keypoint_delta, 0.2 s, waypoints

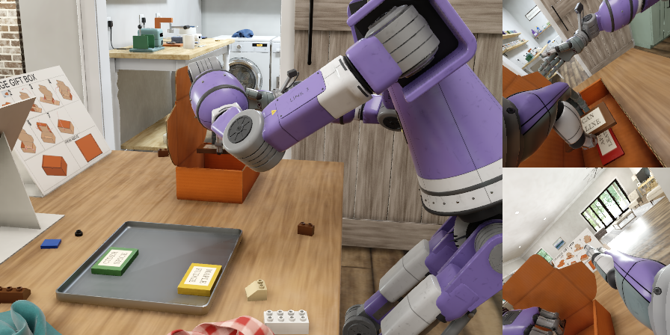R -49 296 1575, -54 20 -82, -84 -6 54, 29, tips 56 104 74, 27 143 96, 4 153 102, -18 145 97. L -69 359 1400, 1 100 2, -14 2 -99, 45, tips 14 -15 124, 21 -74 125, 4 -75 125, -12 -75 122. Base. Camera 1248, 0 29 96, 100 -1 0

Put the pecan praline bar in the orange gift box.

R500500500496500502504500497t500500500i500500500m500500500r500500500 L500500503502499515498500487t499479496i500512498m500507498r500504499 B500500500
